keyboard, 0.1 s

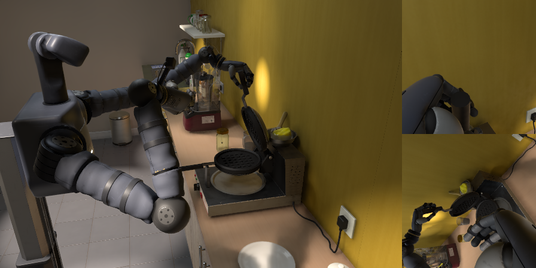R -72 294 1037, -4 -2 100, 80 60 5, 42, tips 15 18 124, 21 75 126, 4 75 125, -12 75 122, -28 76 109. L 176 382 1382, 33 76 -56, -94 34 -9, 16, tips 15 -29 124, 21 -58 126, 4 -61 125, -12 -61 122, -28 -62 109. Camera 1773, -1 40 92, 100 2 0

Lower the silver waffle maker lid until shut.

R> a2 f20 w6 k1 j4 x7 thumb 0 -3 0 index 0 -3 0 middle 0 -3 0 ring 0 -3 0 L> a3 f1 e1 x16 thumb 1 -14 -7 index -1 7 -3 middle 0 4 -3
